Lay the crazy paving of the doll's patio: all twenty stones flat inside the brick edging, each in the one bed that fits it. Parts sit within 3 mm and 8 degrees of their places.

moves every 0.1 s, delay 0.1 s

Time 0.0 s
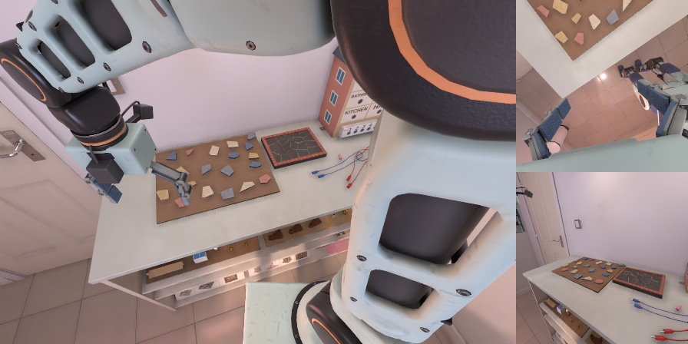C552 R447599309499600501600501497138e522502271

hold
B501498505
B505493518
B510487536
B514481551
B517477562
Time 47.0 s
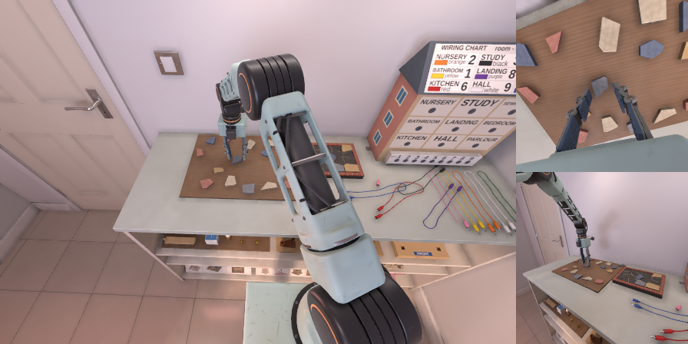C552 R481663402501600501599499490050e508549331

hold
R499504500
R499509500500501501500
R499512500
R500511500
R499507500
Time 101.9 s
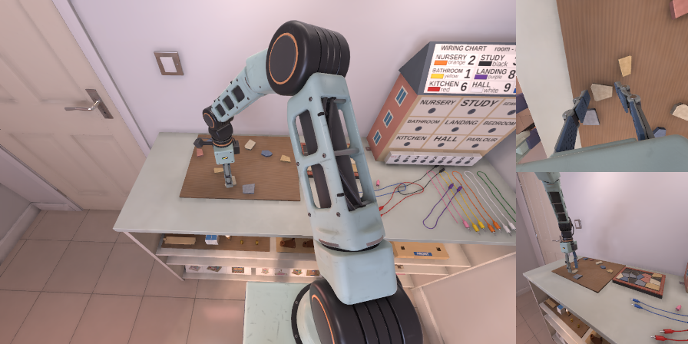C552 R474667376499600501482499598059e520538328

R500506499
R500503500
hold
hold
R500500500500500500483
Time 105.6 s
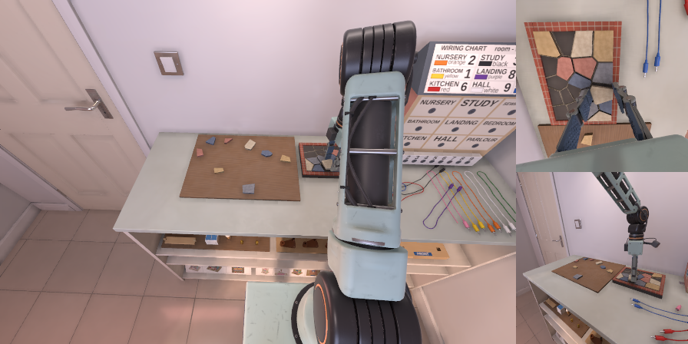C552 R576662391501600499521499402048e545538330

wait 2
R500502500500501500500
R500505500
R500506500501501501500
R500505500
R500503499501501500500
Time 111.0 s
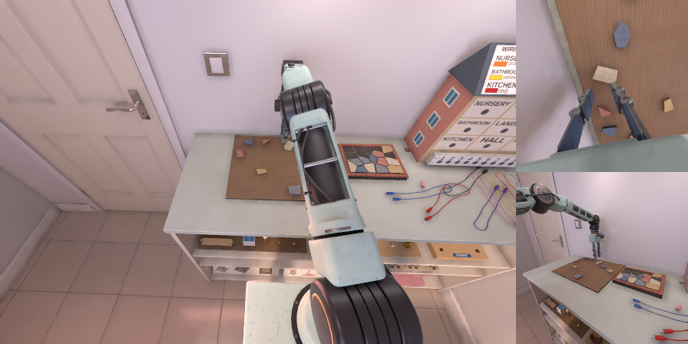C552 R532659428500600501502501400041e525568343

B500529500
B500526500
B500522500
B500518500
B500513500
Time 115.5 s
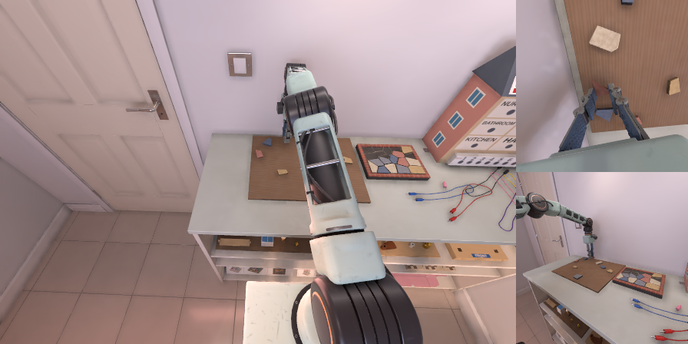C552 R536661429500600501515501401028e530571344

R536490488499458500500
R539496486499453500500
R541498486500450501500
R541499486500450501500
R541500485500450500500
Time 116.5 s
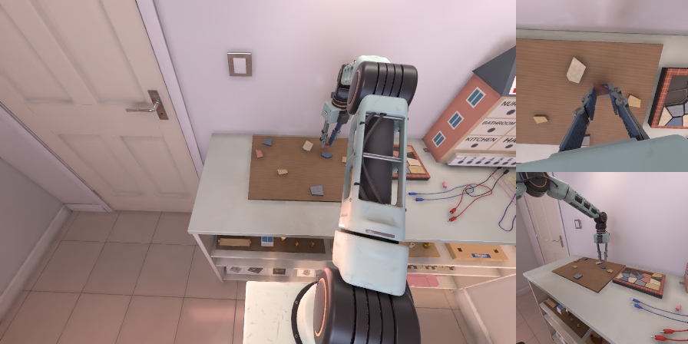C552 R581658414499600500590501543028e561554335

R536500487500455500500
R530501489500463500500
R523500492500471500500
R514500495500483500500
R505500498500492500500
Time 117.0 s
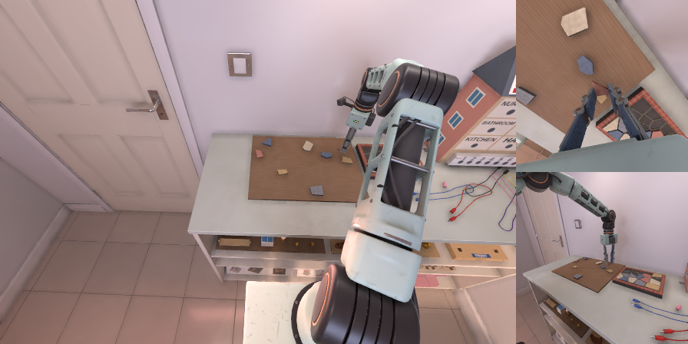C552 R595658408499600499548501587028e571554332

R502499499
R501500500
R501500500500500500500
R500500500
hold
B500497500
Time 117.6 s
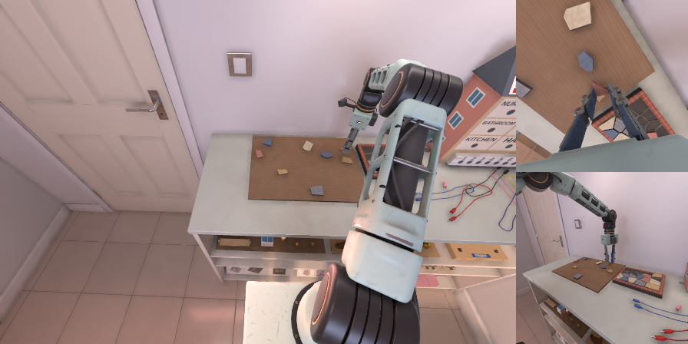C552 R596658408499600499546501589028e572554332

B500492500
B500486500
B500480500
B500475500
B500471500
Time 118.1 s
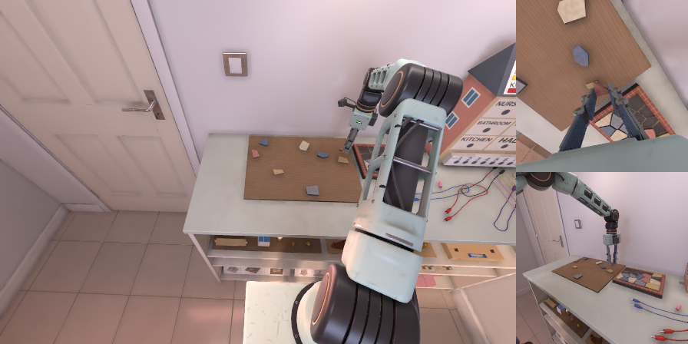C552 R596657408500600499546501589028e573554331

B500468500
B500466500
B500465500
B500464500
B500465500
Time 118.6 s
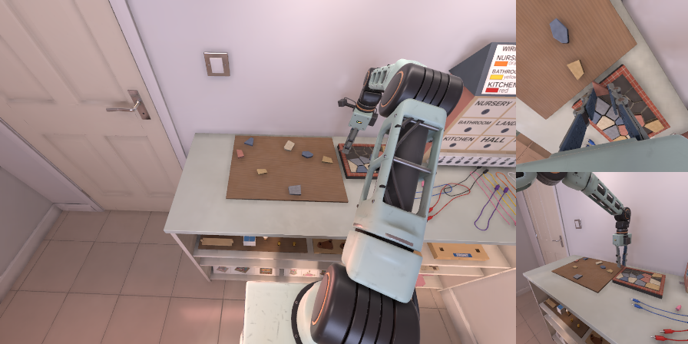C552 R596657408499600499546501589028e572554332

B500468500
B500470500
B500474500
B500478499
B500484499
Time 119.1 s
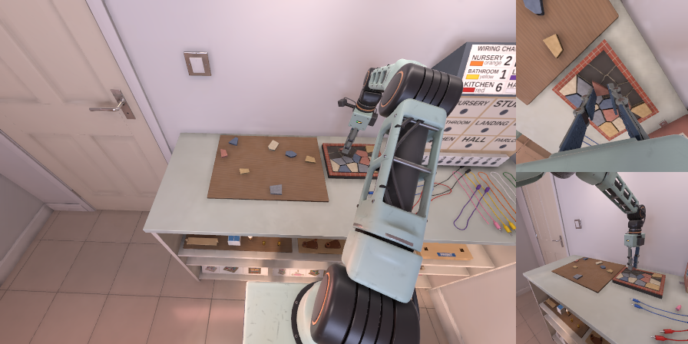C552 R596658408499600499546501589028e571554332

B500489500
hold
hold
hold
hold
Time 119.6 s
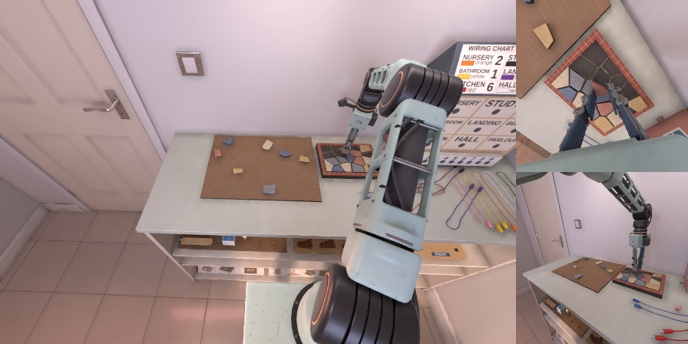C552 R596657408499600499546501589028e572554332

hold
hold
R500501500
R500503500
R501505500
R501506500501500499500
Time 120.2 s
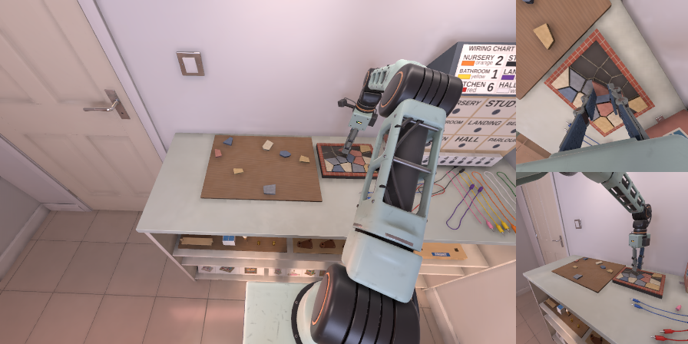C552 R596658408499600499546501589028e572555332

R501506499
R500506499501499499500
R501505500
R501503501501500500500
hold
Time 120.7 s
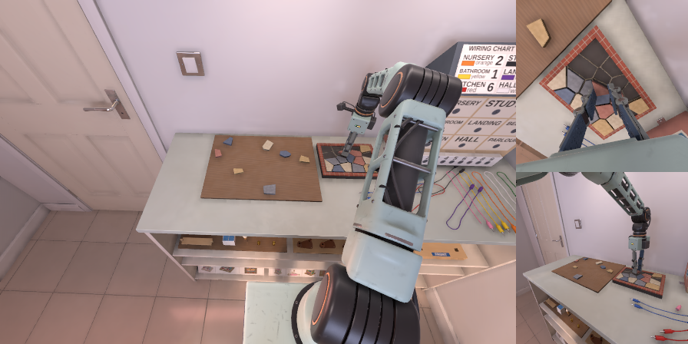C552 R596661408501600500545499589028e572555332

hold
hold
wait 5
R500503499
R501505498
R501506498
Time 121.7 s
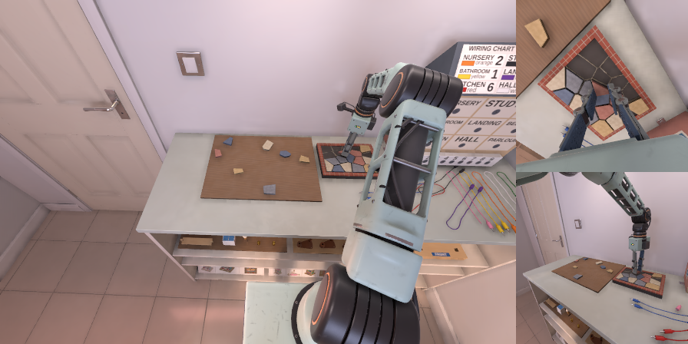C552 R596662408501600501545499589028e572555332

R501506499
R500504500
R500502501
hold
hold
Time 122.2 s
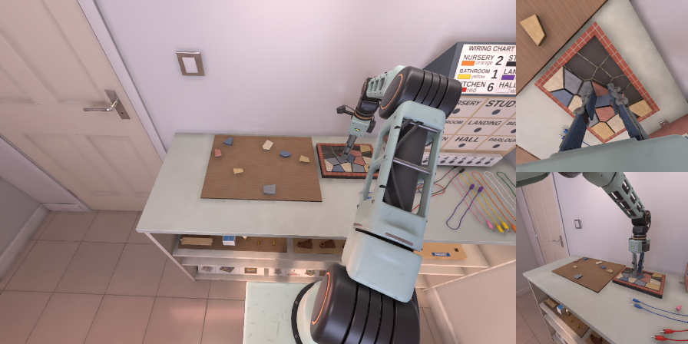C552 R597664408501600501545499589028e572556332

hold
R500500500500500500510
R500500500500500500507
hold
hold
R499498500
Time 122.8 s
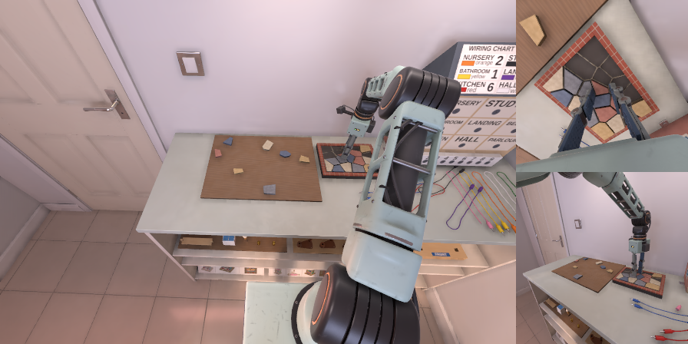C552 R597664408501600501545499589036e572556332

R497494500
R489490500
R478489500500499500500
R464491501500497500521
R452494501499496500500
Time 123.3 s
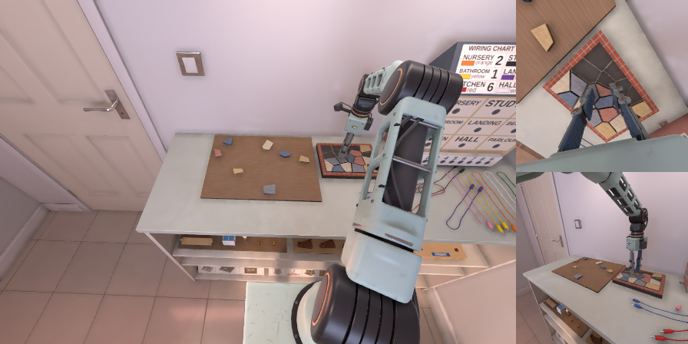C552 R592661408500600501545499589036e570552331

R443497502499497500500
R439499502500497500500
R438499502500496500500
R437499502500496500500
R436500502500496500500
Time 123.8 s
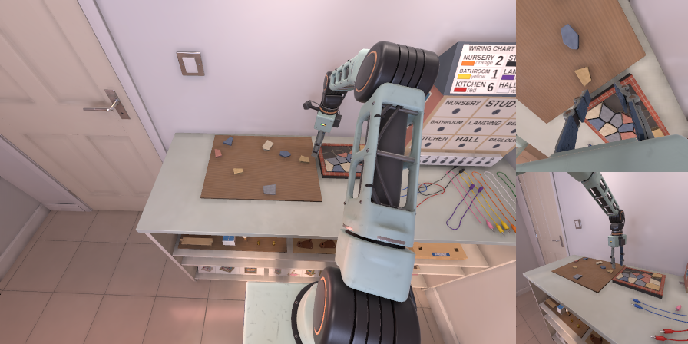C552 R558659409501600501538499593057e552545333

R437501502499496500500
R438500502500496500500
R437500502500496501500
R437500502500496501500
R437500502500496500500
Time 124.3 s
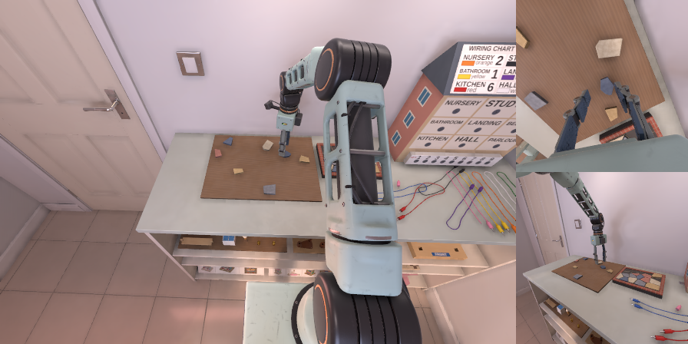C552 R527659410501600501532499595057e539545334

R438500502500496500500
R437500502500496500500
R436501502500496500500
R437503502500496501500
R439505502500496501500
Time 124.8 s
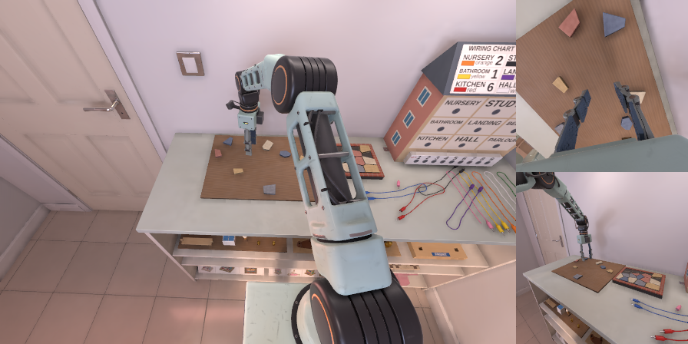C552 R489659411501600500524499597057e517555337

R440507503501496500500
R448508502501497500500
R459508501500498501500
R474506501500498501500
R485504501
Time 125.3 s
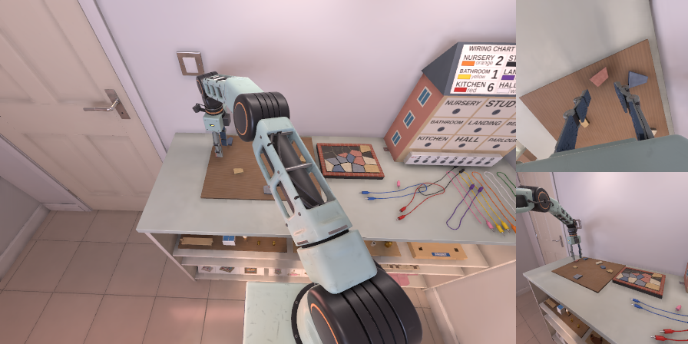C552 R462663412501600500518500598057e502573337

R494502501
hold
hold
hold
hold
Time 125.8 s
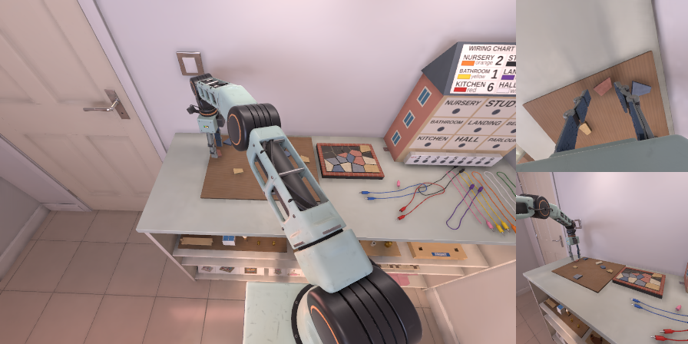C552 R459664412500600500517500598057e501575337

hold
R499504501
R498509502
R498512502501500500500
R499510501
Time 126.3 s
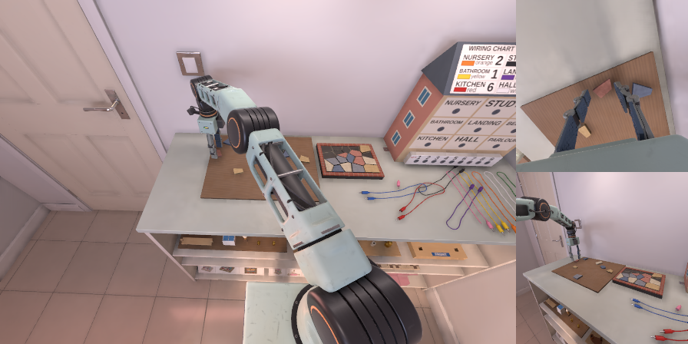C552 R459667413500600501517499598057e500578337

R500506500
R500504500
hold
hold
R500500500500500501483
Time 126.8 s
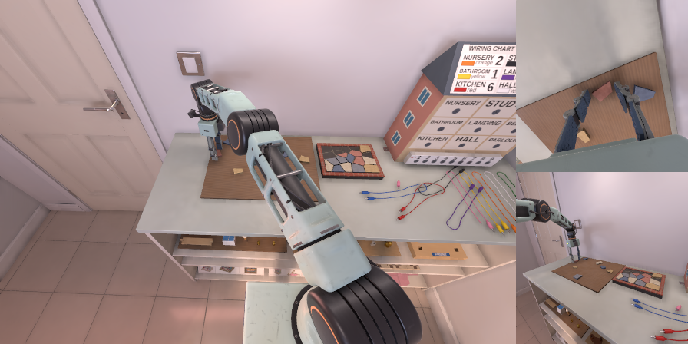C552 R459669413500600501517499598057e500579338

hold
hold
hold
hold
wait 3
R503491500
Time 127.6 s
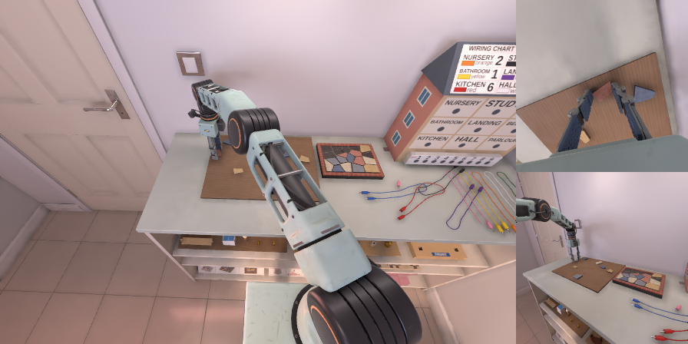C552 R459669413499600501518499598044e501578338

R507482500500502500500
R516477501500507500500
R527480502500511499500
R541484503499516500500
R551490503499520500500
